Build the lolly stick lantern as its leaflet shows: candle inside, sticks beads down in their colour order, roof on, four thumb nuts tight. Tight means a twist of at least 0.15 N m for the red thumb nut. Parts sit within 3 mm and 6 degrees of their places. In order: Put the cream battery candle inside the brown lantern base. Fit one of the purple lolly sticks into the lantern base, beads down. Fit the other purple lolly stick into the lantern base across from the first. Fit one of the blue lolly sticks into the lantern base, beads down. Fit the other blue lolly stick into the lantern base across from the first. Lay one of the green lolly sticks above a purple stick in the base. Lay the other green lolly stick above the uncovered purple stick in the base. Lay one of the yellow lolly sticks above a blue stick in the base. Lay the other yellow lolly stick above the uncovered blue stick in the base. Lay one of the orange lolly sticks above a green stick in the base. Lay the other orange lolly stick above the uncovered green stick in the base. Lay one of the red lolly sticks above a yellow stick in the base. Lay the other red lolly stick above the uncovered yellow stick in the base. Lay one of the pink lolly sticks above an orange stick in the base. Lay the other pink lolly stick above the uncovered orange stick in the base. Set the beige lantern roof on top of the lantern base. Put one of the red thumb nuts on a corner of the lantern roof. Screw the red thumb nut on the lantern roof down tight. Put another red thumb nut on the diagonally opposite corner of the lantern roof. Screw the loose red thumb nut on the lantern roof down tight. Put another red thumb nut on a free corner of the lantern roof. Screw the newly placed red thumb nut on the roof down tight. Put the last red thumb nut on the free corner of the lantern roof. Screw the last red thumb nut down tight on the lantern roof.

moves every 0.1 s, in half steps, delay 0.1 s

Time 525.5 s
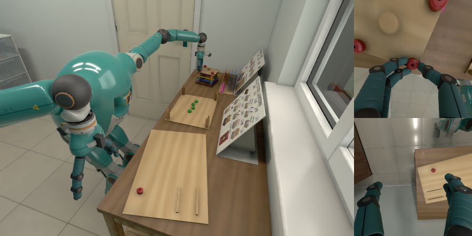C535 R450606337500600500531500595126t500425646i512574647m488574647e378568341 L549639619500600500478500403015t500517646i512482647m488489646e478574594

Lt500504500i500496500m500495500
Lt500506500i500495500m500489501
Lt500504500i500497500m500488501
Li500499500m500492501
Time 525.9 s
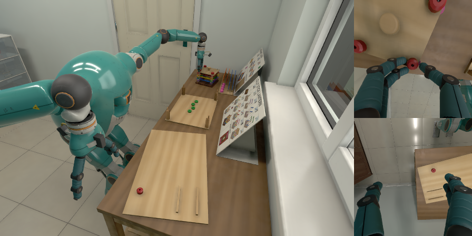C535 R450606337500600500531500595126t500425646i512574647m488574647e378568341 L549638619500600500477500403026t500523646i512477647m488482646e478574594

Lm500497500
L502500498
L507500497500496500500
L506500499500468500500
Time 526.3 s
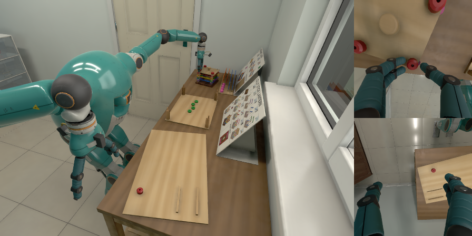C535 R450606337500600500531500595126t500425646i512574647m488574647e378568341 L549638619500600500477500403030t500524646i512477647m488477646e479574594

L504500501500432500500
L502500500500412500500
L502500500500410500500t500497500i500503500m500502500
L500500500500438500500t500495500i500510500m500510500
